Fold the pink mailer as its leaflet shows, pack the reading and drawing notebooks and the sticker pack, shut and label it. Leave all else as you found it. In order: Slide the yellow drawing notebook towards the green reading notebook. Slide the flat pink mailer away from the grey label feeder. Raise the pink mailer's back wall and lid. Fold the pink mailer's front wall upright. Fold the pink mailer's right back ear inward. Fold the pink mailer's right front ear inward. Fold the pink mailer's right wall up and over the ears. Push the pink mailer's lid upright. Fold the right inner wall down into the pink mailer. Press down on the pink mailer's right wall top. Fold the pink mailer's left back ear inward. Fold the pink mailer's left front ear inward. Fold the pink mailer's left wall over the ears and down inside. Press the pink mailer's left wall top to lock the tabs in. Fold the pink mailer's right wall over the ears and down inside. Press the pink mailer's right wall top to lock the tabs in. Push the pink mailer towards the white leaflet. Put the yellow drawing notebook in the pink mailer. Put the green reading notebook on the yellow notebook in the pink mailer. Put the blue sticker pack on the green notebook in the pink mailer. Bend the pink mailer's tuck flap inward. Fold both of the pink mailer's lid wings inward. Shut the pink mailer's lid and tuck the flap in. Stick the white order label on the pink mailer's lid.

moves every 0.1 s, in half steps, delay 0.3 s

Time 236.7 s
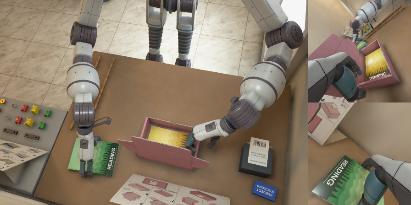C563 R401815339495600499481498402119t522473644i530643646m506644646e387771478 L522783340493597475599509507046t522475653i530409655m506409654e611750444

R510482526506500516500
R514494539504500510500t499509503i500491504m500496503e489504518
R512502543t499506502i500493503
R511504544503500500500t499504501i500494502m500497502
R512506546t499504502i500493503m500496502
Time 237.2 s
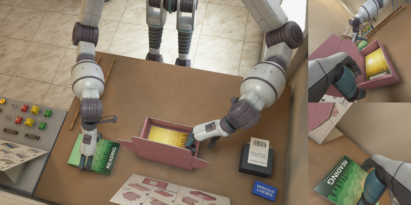C563 R402811344486599502474498403119t523480647i529636649m505638648e389773479 L522783340493597475599509507046t522475653i530409655m506409654e611750443

R511510539t500504502i501493503m500496502
R507512529
R505512514t500504501i501491503m500496502
Rt500504501i500491503m501495502
Ri500491503
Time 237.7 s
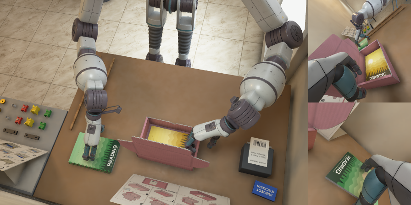C563 R405811355485599501474497404119t521488650i529633651m505634651e386776488 L522783340493597475599509507046t522475653i530409655m506409654e611750444

R500502500500500500500t500503501i500491503m501495502
hold
Rt500502501m500497501
Rt500506503i501490504m500493502
Rm500494501
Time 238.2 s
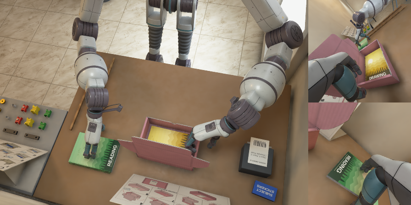C563 R405811355484599499474495404116t521493651i529628653m506630653e386777490 L522784340493597475599509507046t522475653i530409655m506409654e611750444

Rt500505502
hold
Rt500507502i500489500m500493500
hold
Rt500506502
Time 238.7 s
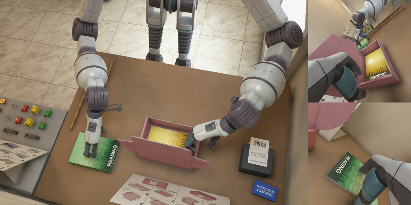C563 R405811355485599499474495404103t522499654i529622656m506623655e386777490 L522783340493597475599509507046t522475653i530409655m506409654e611750444

R500506503t500502500i500494500
R499492501t500488497i501506498m500510497
R497480494t500472491i500517494m500519494
R494474476t501467487i501531487m500524491
R490480460t504473487m500524489
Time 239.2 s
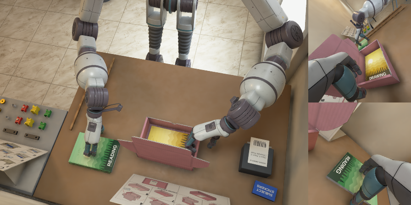C563 R405810355485599499474495404091t522505656i529616655m506617655e386777490 L522783340493597475599509507046t522475653i530409655m506409654e611750444

R487492450t501485491i500515491m500515492
R484500447t498494496m500508496
R484502450
R488502460i500501500
R495502480
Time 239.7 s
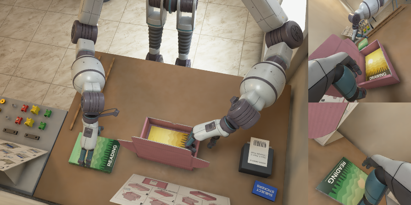C563 R403806346485599500474496404119t524468641i530647642m506648642e387773482 L522783340493597475599509507046t522475653i530409655m506409654e611750444

R497500494
hold
hold
hold
hold
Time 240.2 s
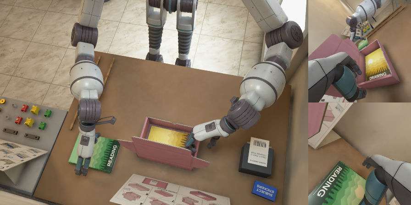C563 R401806339485599500474496404119t521467641i530649641m506649642e389770475 L522783340493597475599509507046t522475653i530409655m506409654e611750444

hold
R500500503
hold
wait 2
R504512513500498492500t500501500i500499500
R506524524502496485500t500503501i500497501m500499500
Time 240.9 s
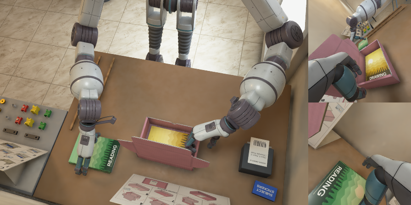C563 R401806340485599500474496404119t521467641i530649641m506649642e388770476 L522783340493597475599509507046t522475653i530409655m506409654e611750444

R505532526503496486500t500501500i500498501m500498501
R504526516502498490500t500502501
R502526509t500505503i500497502m500498501
R501524501500500497500t500499500i500500501m500500501
R501524499t500498499i500501500
